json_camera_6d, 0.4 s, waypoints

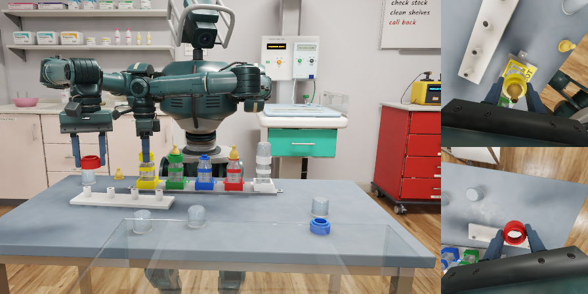R -312 34 769, -1 98 22, -95 6 -31, 44. L -228 28 987, 0 97 22, -19 -22 96, 44. Base. Camera 354, 1 -98 -22
{"right": {"position": [-0.312, 0.034, 0.769], "rotation": [0.313, 0.207, -0.927, -0.950, 0.062, -0.307], "gripper": 0.044}, "left": {"position": [-0.228, 0.028, 0.987], "rotation": [-0.981, 0.044, -0.190, -0.195, -0.219, 0.956], "gripper": 0.044}, "base": [0.000, 0.000, 0.000]}

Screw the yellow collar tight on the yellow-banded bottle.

{"right": {"position": [-0.312, 0.034, 0.769], "rotation": [0.313, 0.207, -0.927, -0.950, 0.062, -0.307], "gripper": 0.034}, "left": {"position": [-0.229, 0.028, 0.988], "rotation": [-0.981, 0.044, -0.190, -0.195, -0.219, 0.956], "gripper": 0.059}, "base": [0.000, 0.000, 0.000]}
